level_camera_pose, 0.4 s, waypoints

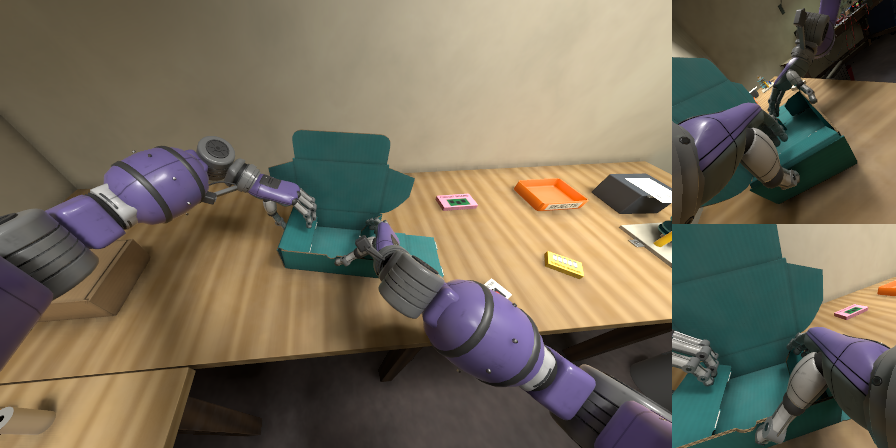R 46 409 336, -57 70 44, 58 -4 82, 96, tips 18 -22 118, 21 114 119, 4 115 120, -12 116 116. L -98 398 384, 27 96 -3, -96 27 9, 49, tips 15 -15 124, 21 -79 125, 4 -79 125, -13 -79 121. Base. Head 0 46. Camera 474, 0 72 69, 100 0 0
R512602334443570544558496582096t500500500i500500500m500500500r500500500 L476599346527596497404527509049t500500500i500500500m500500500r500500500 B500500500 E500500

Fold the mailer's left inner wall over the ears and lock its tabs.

R512603334441570541555498584096t502500500i492495502m503501500 L476599346528596497405528510033t501492499
